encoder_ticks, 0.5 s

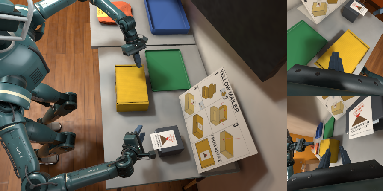R joints 59 65 -55 80 -46 58 -10, 566 -300 132, 42 80 -42, 32 -57 -76, 30. L joints 109 29 -107 81 -65 51 -12, 587 42 165, 29 -50 -82, -86 -51 0, 0. Torso joints 250. Base. Camera 427 -673 1060, 16 51 -85, 99 -11 12
2725,2788,1423,2957,1519,2713,1930,30,3289,2375,835,2974,1309,2629,1906,0,250,0,0,2048

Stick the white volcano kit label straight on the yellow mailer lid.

2584,2882,1454,3030,1683,2468,2073,30,3287,2377,837,2974,1311,2628,1901,0,250,0,0,2048
